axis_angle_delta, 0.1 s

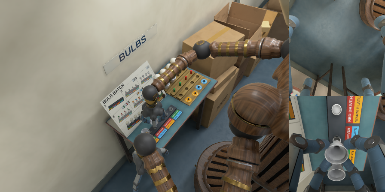R 553 263 103, 0 0 -100, -72 69 0, 49, tips 0 -35 178, 34 -1 178, 0 33 179, -34 0 178. L 318 538 262, 0 0 -100, 0 -100 0, 195, tips 0 110 179, 110 0 179, 0 -110 179, -110 0 179. Base. Camera 52 723 1219, 48 -40 -78, -74 -66 -11

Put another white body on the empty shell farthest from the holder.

right position: 0.0 -0.1 -0.8; gripper: 3.4; thumb: 0.0 1.0 -0.4; index: -1.5 0.0 -0.6; middle: 0.0 -1.5 -0.6; ring: 1.5 0.0 -0.6
left position: 0.0 0.0 0.0
base: 0.0 0.0 0.0
